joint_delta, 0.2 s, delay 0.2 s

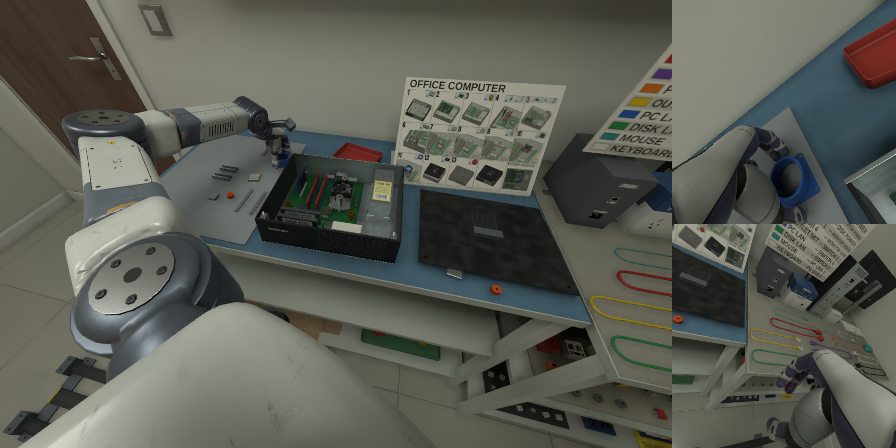R joints 120 78 -103 139 75 -79 63, 421 -270 186, 0 0 -100, 100 0 0, 37, tips 15 20 124, 24 73 125, 6 73 125, -10 40 66, -22 39 60. L joints 94 87 -109 72 80 -42 26, 494 715 25, 0 0 -100, -83 -55 0, 66, tips 15 -6 124, 24 -87 125, 6 -87 125, -10 -40 64, -21 -39 59. Torso joints 598. Base. Head 45 48. Camera 105 56 508, 47 48 -74, 71 -70 0

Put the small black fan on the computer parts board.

R500501500500500500500501t500500500i500500500m500500500r500500500l500500500 L510505512506495480495504t500502500i500498500m500498500r500500502l500500500 B500500500 E499500
